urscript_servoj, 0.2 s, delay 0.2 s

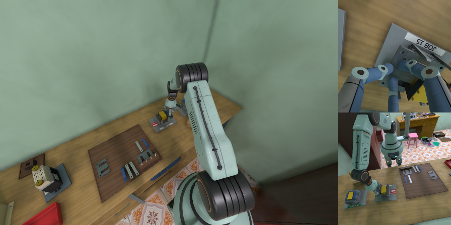R joints 23 51 80 10 47 -110, 548 -208 80, 1 10 -100, 15 98 10, 20, tips 0 -12 145, 16 8 147, -23 9 147. Torso joints 316. Base. Camera 34 164 768, 55 -39 -73, -58 -82 0
servoj([0.3955, 0.8908, 1.3923, 0.1677, 0.8194, -1.9280])
rq_move(220)
set_thumb([0.000, -0.012, 0.145])
set_index([0.016, 0.008, 0.147])
set_middle([-0.023, 0.009, 0.147])
set_torso([0.316])
set_base([0.000, 0.000, 0.0000])

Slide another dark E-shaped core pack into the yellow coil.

servoj([0.3683, 0.8838, 1.4027, 0.1644, 0.8155, -1.9310])
rq_move(246)
set_thumb([0.000, 0.004, 0.136])
set_index([-0.010, -0.006, 0.130])
set_middle([0.005, -0.003, 0.132])
